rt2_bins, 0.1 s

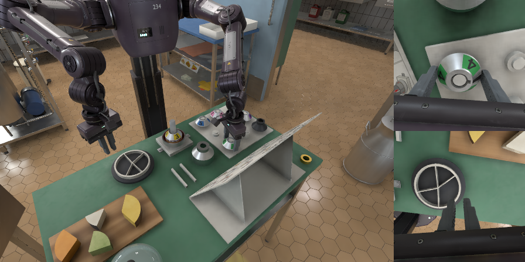R 550 -323 1007, 1 0 -100, 39 -92 0, 13. L 610 131 872, 0 1 -100, -99 11 0, 71. Base. Camera 1103 -301 1505, -66 36 -67, 48 88 0

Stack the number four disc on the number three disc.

0 128 128 128 128 128 128 225 128 127 136 128 128 128 121 128 128 128
